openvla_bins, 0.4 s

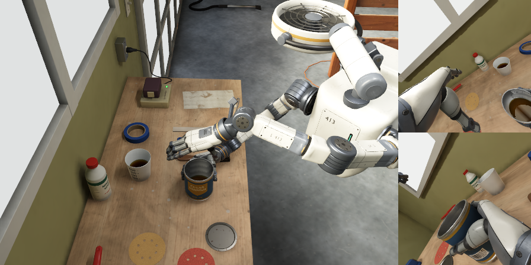R 2 164 1299, -16 73 -66, -99 -14 9, 96, tips 17 -11 123, 21 109 122, 3 106 126, -13 107 121, -29 105 102. L -20 72 1071, -20 70 69, 98 15 13, 96, tips 15 24 116, 21 -120 118, 4 -119 118, -13 -119 114, -28 -114 95. Camera 1119, 0 -71 -70

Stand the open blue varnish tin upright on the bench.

128 133 134 128 127 129 239 128 121 129 128 131 128 128 132 129 128 129 128 128 128 128 128 128 128 128 128 128 255 128 128 128 128 128 128 128 128 128 128 128 128 128 128 128
